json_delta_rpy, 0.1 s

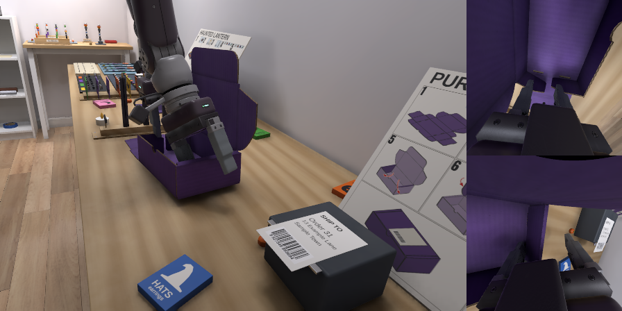R 466 -125 62, 24 -48 -84, 40 -74 54, 81. L 452 106 68, 13 2 -99, -99 -10 -13, 44. Base. Camera 267 -589 318, 42 81 -40, 90 -44 6

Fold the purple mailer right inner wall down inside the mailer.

{"right": {"position": {"x": 1.6, "y": 2.1, "z": 1.3}, "rotation": {"roll": -1.0, "pitch": 0.2, "yaw": 5.1}, "grip": 0.89}}
